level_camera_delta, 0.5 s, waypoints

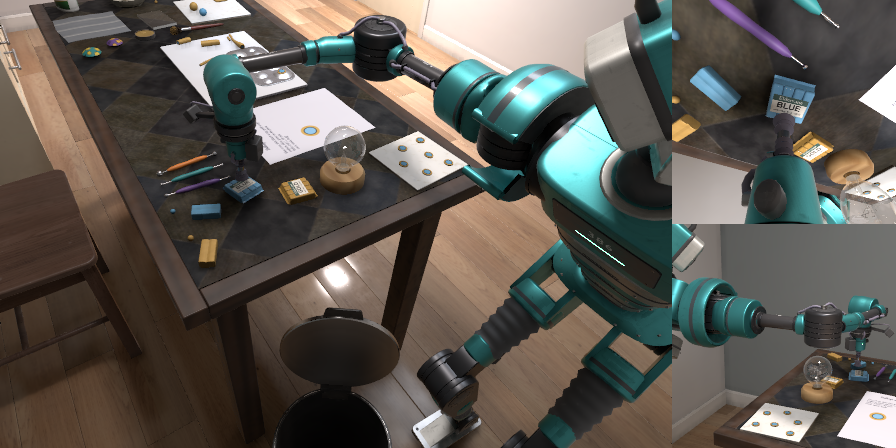R -147 539 661, 0 100 0, 22 0 98, 0. Camera 1330, 4 70 71, 100 -5 0

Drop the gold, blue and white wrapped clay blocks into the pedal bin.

R498525505500500500500
